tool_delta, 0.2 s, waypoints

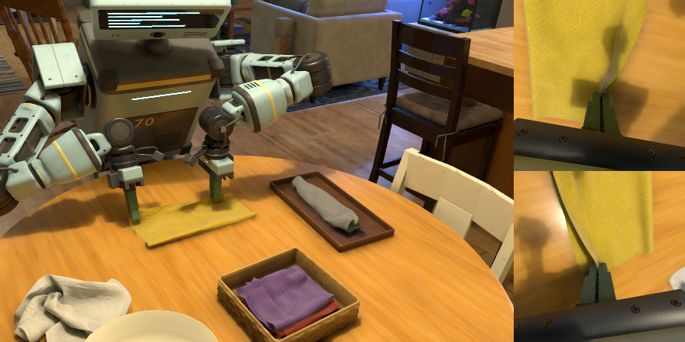R -268 692 1053, 20 92 -33, 49 -38 -79, 2. L -77 691 1159, 0 100 0, -52 0 85, 2. Base. Camera 717, 2 47 88, 100 -5 0

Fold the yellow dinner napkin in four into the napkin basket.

R500499504500500500501 L501498504500501500501 B500500500
